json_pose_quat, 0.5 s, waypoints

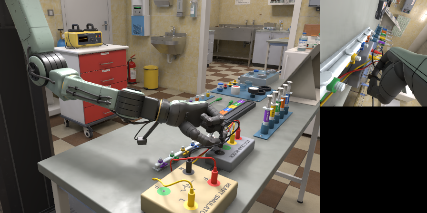R 749 235 67, 93 10 -36, -7 99 8, 0, tips 22 41 129, 25 66 131, 8 54 75, -13 52 67. Base. Camera 1053 -318 375, -66 68 -33, 72 70 1
{"arm": {"position": [0.749, 0.235, 0.067], "rotation": [0.564, -0.005, 0.824, 0.055], "gripper": 0.000, "thumb": [0.022, 0.041, 0.129], "index": [0.025, 0.066, 0.131], "middle": [0.008, 0.054, 0.075], "ring": [-0.013, 0.052, 0.067]}, "base": [0.000, 0.000, 0.000]}

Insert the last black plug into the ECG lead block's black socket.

{"arm": {"position": [0.749, 0.235, 0.059], "rotation": [0.564, -0.005, 0.824, 0.056], "thumb": [0.023, 0.048, 0.127], "index": [0.025, 0.060, 0.128], "middle": [0.008, 0.054, 0.076]}}
